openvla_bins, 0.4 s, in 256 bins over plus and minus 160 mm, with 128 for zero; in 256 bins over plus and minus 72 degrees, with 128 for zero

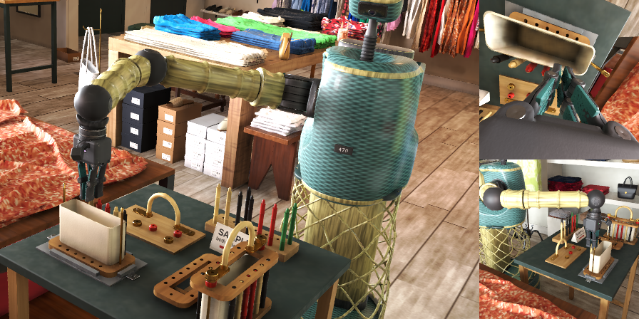R -369 80 1490, -11 93 36, -84 -28 47, 5. Base. Camera 801, 10 -93 -36

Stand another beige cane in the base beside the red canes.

127 136 131 128 128 128 1 128 128 128
